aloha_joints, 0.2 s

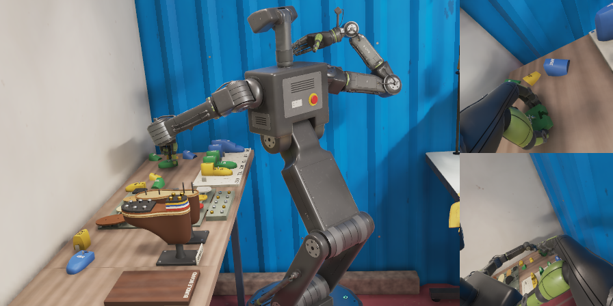R joints 131 118 -57 139 -21 71 -116, 130 -207 486, -11 91 -40, 98 16 8, 96, tips 15 -12 123, 21 106 124, 4 106 125, -13 107 122, -28 104 102. L joints 59 47 -73 87 57 -48 21, 574 226 23, 1 0 -100, -93 37 0, 43, tips 15 -17 125, 23 -74 125, 6 -76 125, -10 -41 56, -22 -41 51. Torso joints 460. Base. Camera -1394 1292 694, 78 -55 -29, -60 -80 -9
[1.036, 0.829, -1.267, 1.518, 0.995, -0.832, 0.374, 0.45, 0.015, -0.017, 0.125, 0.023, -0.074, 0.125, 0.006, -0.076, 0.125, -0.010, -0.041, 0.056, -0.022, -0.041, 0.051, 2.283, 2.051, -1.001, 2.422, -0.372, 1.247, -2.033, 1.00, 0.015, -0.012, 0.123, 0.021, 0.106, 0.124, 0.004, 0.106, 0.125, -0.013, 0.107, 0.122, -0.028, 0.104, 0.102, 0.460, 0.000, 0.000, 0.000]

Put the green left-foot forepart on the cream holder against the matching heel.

[1.036, 0.828, -1.290, 1.598, 0.823, -0.913, 0.669, 0.29, 0.016, -0.032, 0.122, 0.023, -0.067, 0.124, 0.006, -0.068, 0.123, -0.010, -0.043, 0.056, -0.022, -0.042, 0.051, 2.283, 2.052, -1.000, 2.422, -0.372, 1.247, -2.033, 1.00, 0.015, -0.012, 0.123, 0.021, 0.106, 0.124, 0.004, 0.106, 0.125, -0.013, 0.107, 0.122, -0.028, 0.104, 0.102, 0.460, 0.000, 0.000, 0.000]
